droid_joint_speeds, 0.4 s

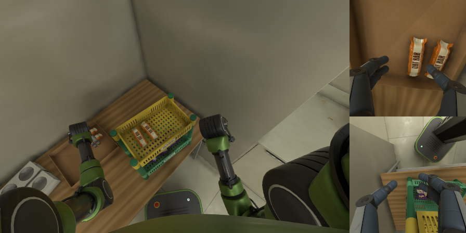R joints -12 -17 137 -35 -97 -130, 365 -226 268, 0 0 -100, -64 77 0, 44, tips 0 -31 146, 12 30 146, -12 30 147. L joints 23 10 75 -16 -48 -154, 535 438 65, 0 -1 -100, 75 67 -1, 80, tips 0 49 146, 12 -48 147, -12 -48 147. Torso joints 781. Base. Camera 99 -9 971, 50 -7 -86, -14 -99 0

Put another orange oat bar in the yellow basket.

[0.00, 0.00, 0.00, 0.00, 0.00, 0.00, 0.65, 0.000, 0.000, 0.000, 0.000, 0.000, 0.000, 0.000, 0.000, 0.000, 0.00, 0.06, -0.31, -0.08, 0.24, 0.11, 0.36, 0.000, 0.000, 0.000, 0.000, 0.000, 0.000, 0.000, 0.000, 0.000, 0.000, 0.000, 0.000, 0.000]
